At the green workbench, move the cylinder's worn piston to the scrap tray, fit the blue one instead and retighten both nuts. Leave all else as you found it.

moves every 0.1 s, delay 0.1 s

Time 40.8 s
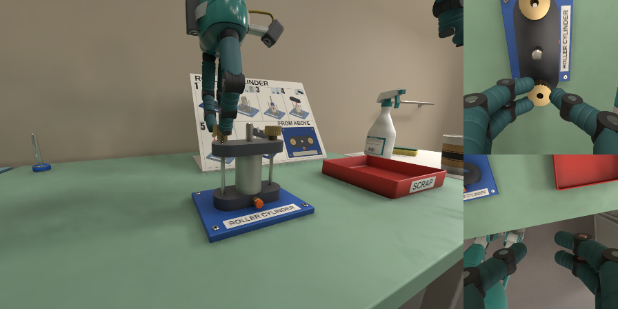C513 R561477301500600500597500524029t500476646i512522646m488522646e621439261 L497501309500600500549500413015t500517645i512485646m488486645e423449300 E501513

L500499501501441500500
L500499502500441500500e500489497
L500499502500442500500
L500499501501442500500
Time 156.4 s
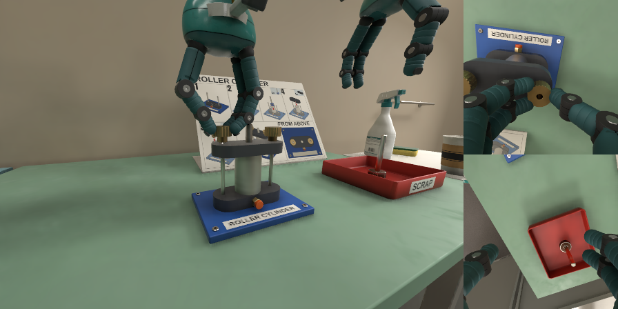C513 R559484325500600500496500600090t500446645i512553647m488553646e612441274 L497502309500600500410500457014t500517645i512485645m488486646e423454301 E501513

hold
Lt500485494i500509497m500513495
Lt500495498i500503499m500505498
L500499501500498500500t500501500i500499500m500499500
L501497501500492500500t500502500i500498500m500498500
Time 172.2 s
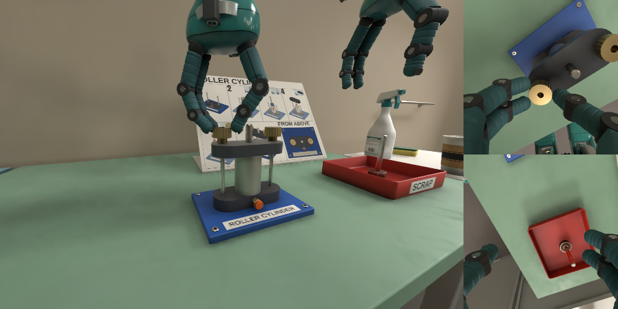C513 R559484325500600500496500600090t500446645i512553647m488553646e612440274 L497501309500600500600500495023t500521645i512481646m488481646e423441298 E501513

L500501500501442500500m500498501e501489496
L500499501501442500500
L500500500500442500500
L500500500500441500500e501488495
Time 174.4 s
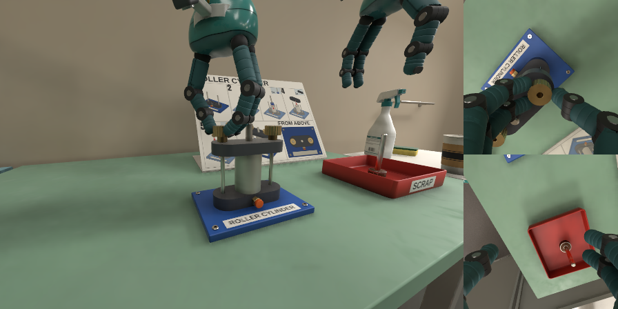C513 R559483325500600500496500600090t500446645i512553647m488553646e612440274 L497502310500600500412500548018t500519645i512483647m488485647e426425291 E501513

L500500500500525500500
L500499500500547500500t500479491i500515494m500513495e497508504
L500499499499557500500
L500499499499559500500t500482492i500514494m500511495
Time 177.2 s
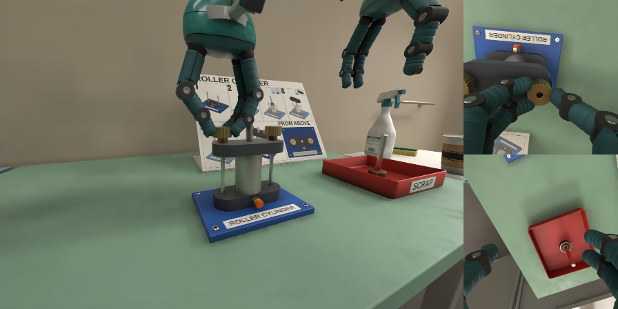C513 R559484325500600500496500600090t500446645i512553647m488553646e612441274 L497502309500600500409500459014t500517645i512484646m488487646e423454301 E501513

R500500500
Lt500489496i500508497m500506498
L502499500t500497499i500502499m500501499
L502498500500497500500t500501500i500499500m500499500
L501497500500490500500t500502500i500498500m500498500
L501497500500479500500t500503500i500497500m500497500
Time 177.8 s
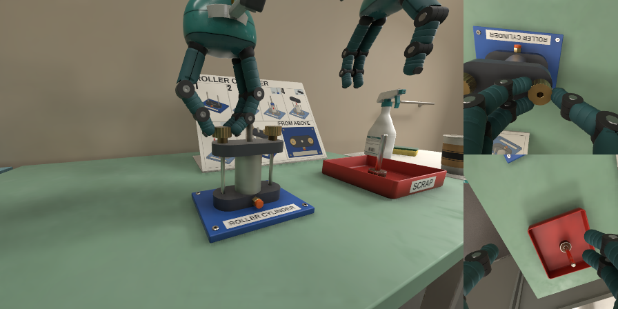C513 R559484325500600500496500600090t500446645i512553647m488553646e612440274 L497502309500600500411500454019t500520646i512482646m488485646e423453301 E501513

L501497500500462500500i500497500m500497500e499491498
L500498500501448500500t500501499i500499500
L500499500501443500500
L500500500501442500500
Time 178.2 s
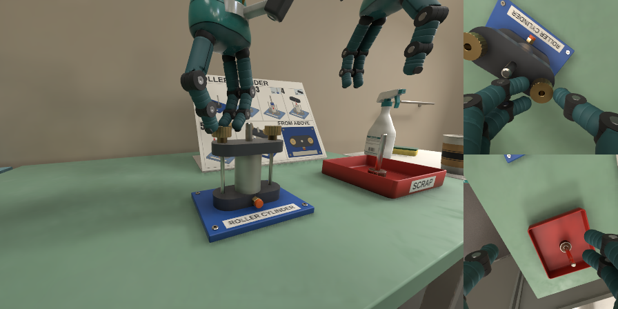C513 R559483325500600500496500600090t500446645i512553647m488553646e612440274 L497501309500600500451500413023t500522646i512480646m488483646e423450301 E501513

L500500500501442500500m500498500e499489497
L500500500500442500500i500499500
L500500500500441500500m500498500
L500500500500441500500
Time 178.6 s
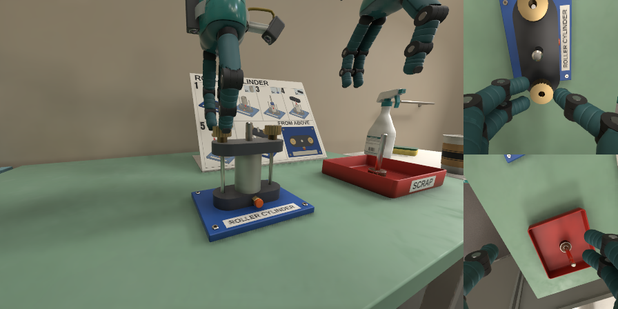C513 R559483325500600500496500600090t500446645i512553647m488553646e612440274 L497501310500600500546500411025t500522645i512480646m488481646e423446300 E501513

L500500500501442500500e499487496
L501500500501442500500m500499500
L501500500501442500500
L500501500500442500500
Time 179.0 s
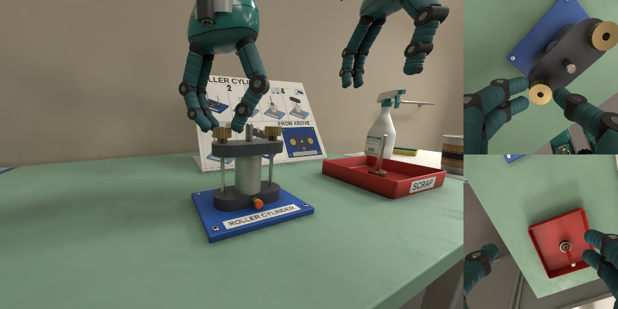C513 R559484325500600500496500600090t500446645i512553647m488553646e612440274 L497501309500600500594500467025t500522645i512479646m488480646e423442298 E501513

L500499501500442500500e501489496
L499499501500442500500
L500500500501442500500
L500500500501442501500e504486495
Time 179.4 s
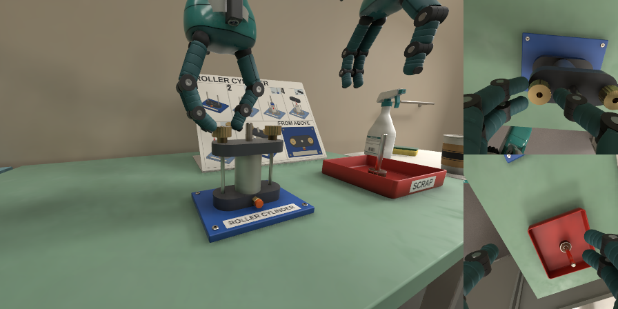C513 R559483325500600500496500600090t500446645i512553647m488553646e612440274 L497501310500600500580500560025t500522645i512479646m488479646e423437296 E501513

L500500500500441501500
L500500500500441500500
L500500500500442500500
L499499500501442500500
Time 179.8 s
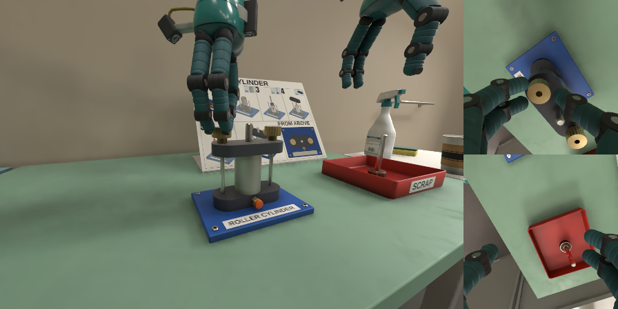C513 R559484325500600500496500600090t500446645i512553647m488553646e612441274 L497501310500600500506500600025t500522645i512479646m488479646e425432294 E501513

L500500500501442500500e504485493
L500501499500442500500
L500503500500442500500
L499505500500449501500
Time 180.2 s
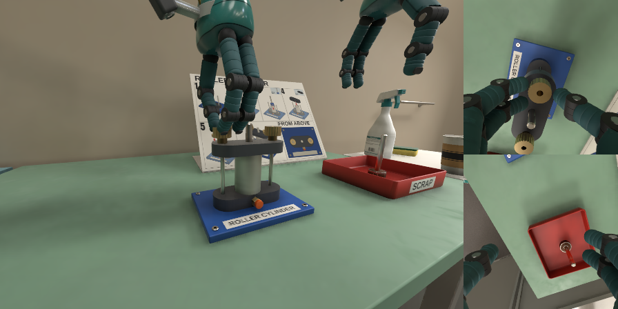C513 R559484325500600500496500600090t500446645i512553647m488553646e612441274 L497502310500600500427500569025t500522645i512479646m488479646e426426292 E501513

L500503500500471500500
L500500500500490500500
hold
hold
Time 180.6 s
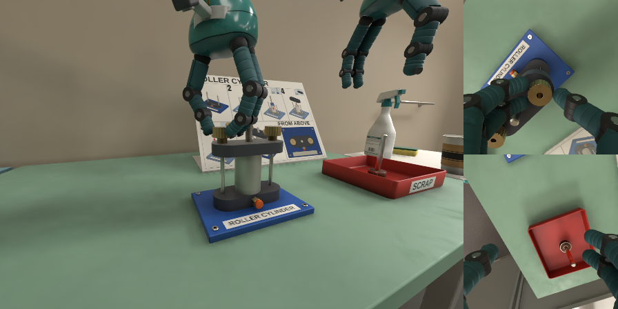C513 R559484325500600500496500600090t500446645i512553647m488553646e612441274 L497502310500600500412500547025t500522645i512479646m488479646e427425291 E501513

Lt500496500i500504500m500504500
hold
Lt500496500i500504500
Lt500499500i500501500
Lt500493497i500505498m500504498
Lt500487495i500509497m500508497
L500500500500508500500t500485494i500511496m500510497
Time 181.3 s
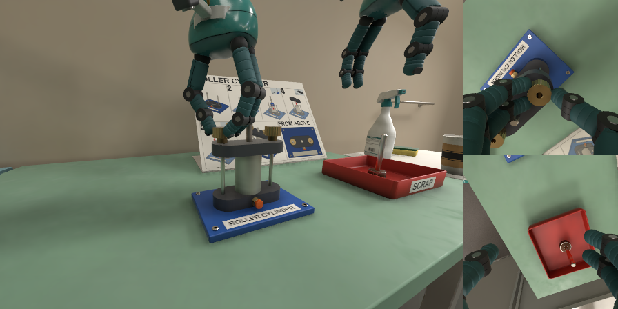C513 R559484325500600500496500600090t500446645i512553647m488553646e612441274 L497502310500600500412500547018t500519645i512482646m488484646e427425291 E501513

L501500500500530500500i500511496
L501500500500550499500e496509504
L500500500500558499500i500511496
L500500500500560500500t500484493i500513495m500510496
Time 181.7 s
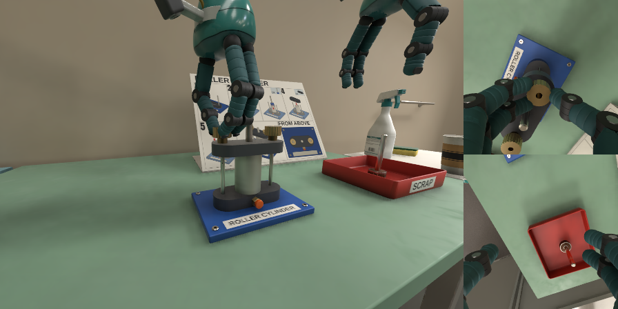C513 R559483325500600500496500600090t500446645i512553647m488553646e612440274 L497502310500600500438500578016t500517645i512483646m488485645e426427292 E501513

L500500500500560500500t500482492i500514495m500512495
L500500500500560500500t500481492i500515495m500513495
L500500500500560500500i500515494e499511505
L500500500500560501500
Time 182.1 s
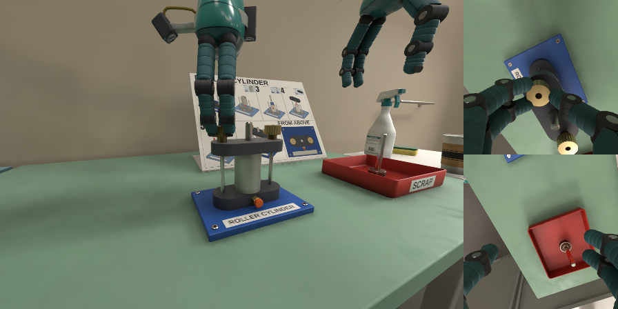C513 R559483325500600500496500600090t500446645i512553647m488553646e612440274 L497502310500600500533500594015t500516645i512484646m488485645e424434296 E501513

L499500500500560500500
L499500500499560500500e498511504
L499500501499560500500
L499500501500560500500
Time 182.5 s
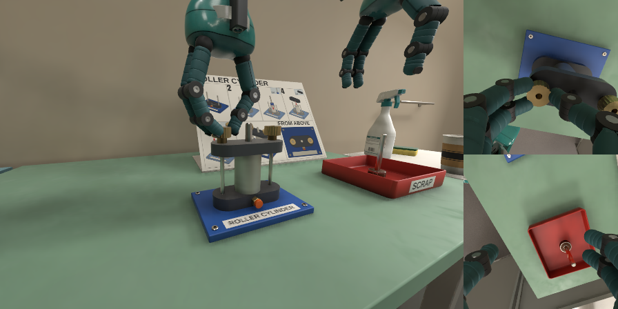C513 R559484325500600500496500600090t500446645i512553647m488553646e612441274 L497502309500600500590500544015t500516645i512484646m488485646e423438297 E501513

L499500501500559500500e498509503
L499500501500559500500
L499500502500560500500
L499500502500560500500e500510503
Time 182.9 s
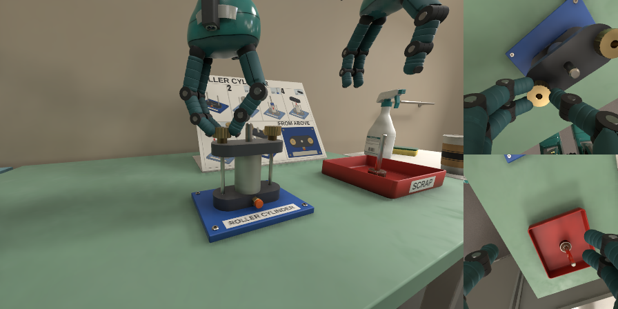C513 R559483325500600500496500600090t500446645i512553647m488553646e612441274 L497502309500600500585500448015t500517645i512485646m488485646e423444299 E501513

L499500502500560500500
L499500502500560500500
L500500502500560500500e500507502
L500500503500560500500
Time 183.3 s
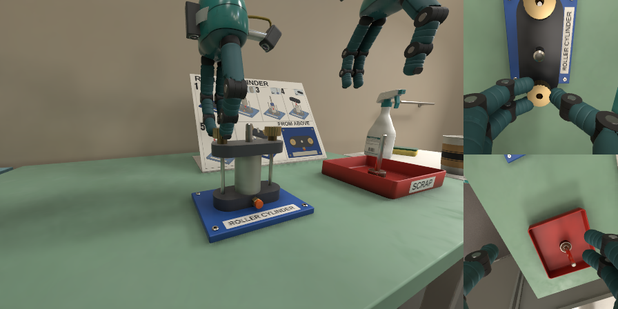C513 R559484325500600500496500600090t500446645i512553647m488553646e612441274 L497503309500600500512500401015t500517645i512485645m488486645e423448300 E501513

L500500502500559500500
L501500502499559500500
L501500502499560500500e502507502
L501500502500553500500
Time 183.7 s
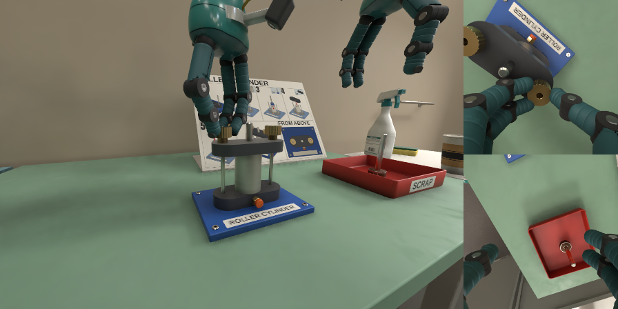C513 R559483325500600500496500600090t500446645i512553647m488553646e612440274 L497502309500600500431499428014t500517645i512485646m488487645e423452301 E501513

L502500501500531500500
hold
hold
L501499500t500482492i500513496m500508497
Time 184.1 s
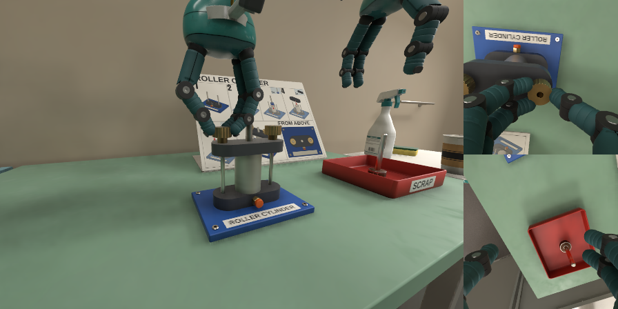C513 R559483325500600500496500600090t500446645i512553647m488553646e612440274 L497502310499600500409499459014t500517645i512484646m488488645e423453301 E501513

Lt500492497i500506499m500504499
Lt500501500i500500499m500499500
L502499500t500502500i500499500m500499500
Lt500503500i500497500m500497500
L501498500t500503500i500496500m500496500
L500489500t500509499i500490500m500487500
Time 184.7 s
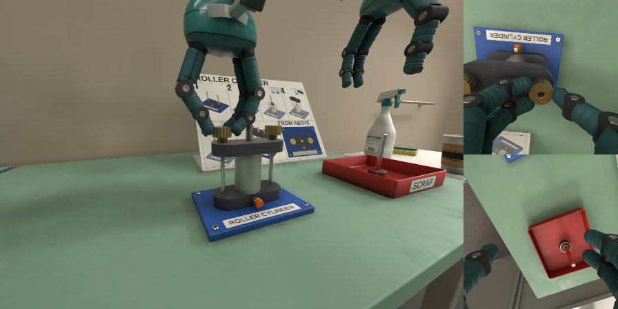C513 R559483325500600500496500600090t500446645i512553647m488553646e612440274 L497502310500600500409500459019t500521646i512483646m488486646e423453301 E501513

L498479499500498500500t500517500i500482501m500480501
L489472498500486500500t500523500i500476501m500474501
L478469496500472500500t500525500i500473500m500472500e481478489
L464474494501465500500i500482500m500480500e466479484
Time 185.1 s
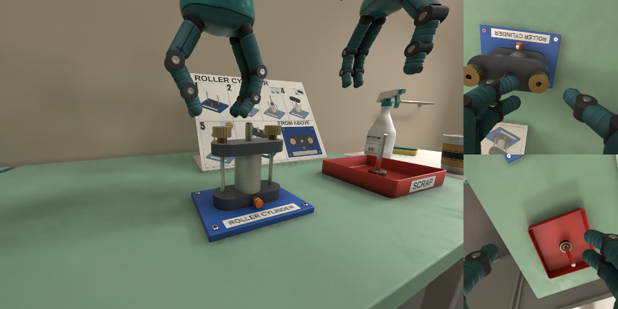C513 R559483325500600500496500600090t500446645i512553647m488553646e612440274 L495494309500600500413500451054t500537646i512465647m488467647e422449300 E501513

L452481491500463500500e456485478
L446488490500462500500e451491474
L445491490500462500500e450493469
L446494490500463500500e453496466
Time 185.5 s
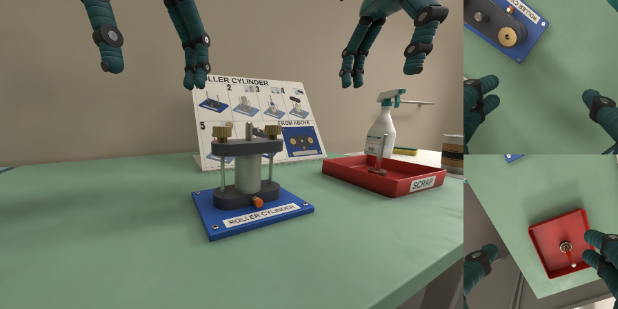C513 R559483325500600500496500600090t500446645i512553647m488553646e612440274 L473485305500600501457501410089t500554645i512448647m488447647e398441287 E501513

L448498490499463501500e458498465
L457498491499463501500e468498469
L468498494500465500500e477497474
L483501497500478500500
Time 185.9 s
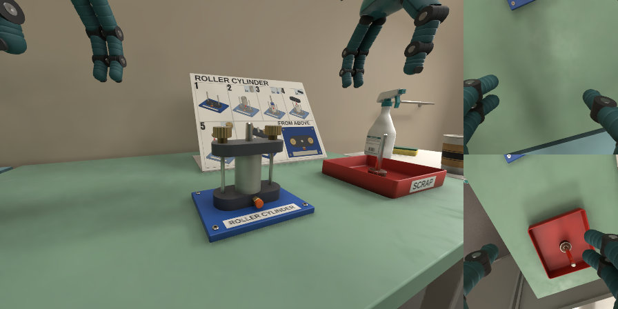C513 R559483325500600500496500600090t500446645i512553647m488553646e612440274 L453484301500600500512500401089t500554645i512448647m488447647e383441273 E501513

hold
L500500500499499501500
hold
hold
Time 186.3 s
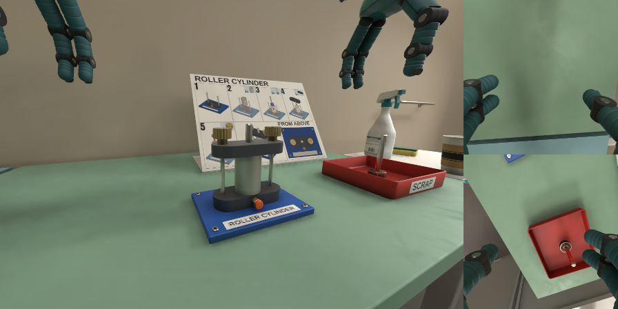C513 R559484325500600500496500600090t500446645i512553647m488553646e612441274 L450484301500600500525500403089t500554645i512448647m488447647e382441272 E501513

hold
hold
hold
hold
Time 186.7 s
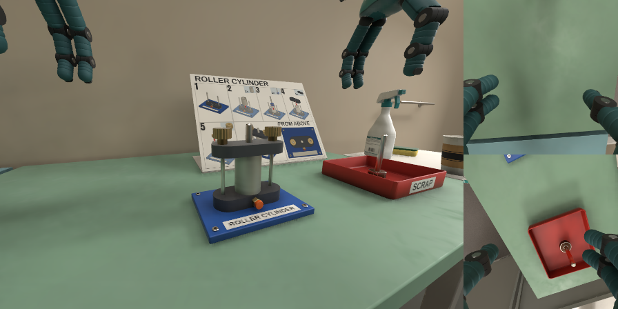C513 R559484325500600500496500600090t500446645i512553647m488553646e612441274 L450484301500600500525500403089t500554645i512448647m488447647e382441272 E501513

hold
hold
hold
hold
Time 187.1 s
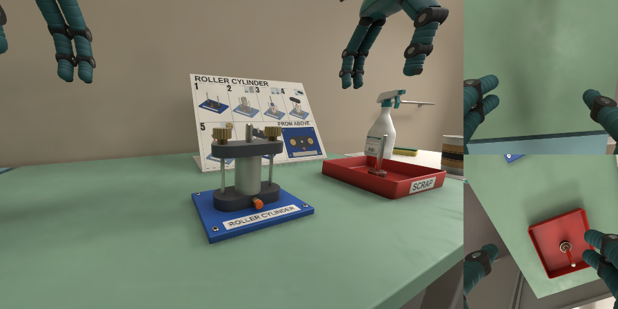C513 R559484325500600500496500600090t500446645i512553647m488553646e612441274 L450484301500600500524500403089t500554645i512448647m488447647e382441272 E501513

done
